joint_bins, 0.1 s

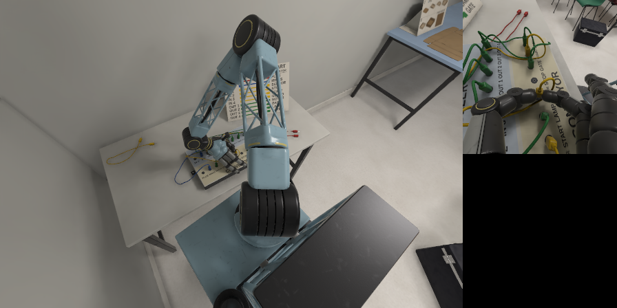R joints 39 67 39 126 -87 82 -84, 434 -198 74, -33 -66 -68, -92 39 6, 7, tips 0 -18 158, 30 94 177, 0 13 161, -30 94 176. Torso joints 634. Base. Head -37 58. Camera -5 162 971, 43 -32 -85, -60 -80 0

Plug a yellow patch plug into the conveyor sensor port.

128 128 128 128 128 128 128 0 128 128 128 128 128 128 128 128 128 128 128 128 128 128 128 128 128 128
